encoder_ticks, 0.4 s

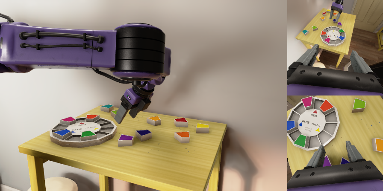R joints 87 87 78 96 101 67 -83, 493 -407 74, 26 49 -83, 88 -48 0, 62. L joints 111 58 71 119 127 45 -68, 448 35 250, 4 -83 -56, -100 1 -10, 94. Torso joints 708. Camera -326 -632 382, 95 19 -27, 20 -98 0
3034,3035,2938,3142,3202,2807,1099,62,3310,2707,2856,3398,3495,2555,1272,94,708

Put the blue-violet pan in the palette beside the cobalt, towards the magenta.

3024,3127,2904,3171,3185,2631,1364,62,3310,2706,2856,3397,3494,2555,1272,94,708
